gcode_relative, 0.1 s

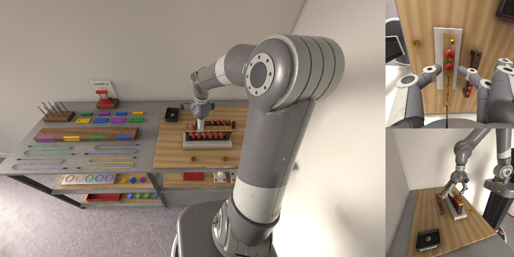R 554 23 170, 6 -1 -100, 99 -14 6, 36, tips 0 -31 176, 30 113 167, 0 29 178, -30 114 166. Base. Camera 18 145 774, 65 -10 -76, -15 -99 0

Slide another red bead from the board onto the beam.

G91 G1 X5.8 Y-5.9 Z15.4 A0.0 B0.0 C0.0 S36.8
